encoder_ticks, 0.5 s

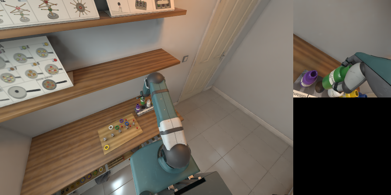R joints 5 62 90 -8 0, 691 -40 219, -1 0 -100, 100 -9 -1, 43, tips 15 17 124, 22 75 126, 4 75 125. Torso joints 931. Base. Camera 13 147 1059, 61 -21 -76, -33 -94 0
2105,2752,3066,1956,2051,43,15,17,124,22,75,126,4,75,125,931,0,0,2048

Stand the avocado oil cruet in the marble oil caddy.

2110,2884,2977,1909,2046,28,17,34,121,21,64,124,5,68,123,931,0,0,2048
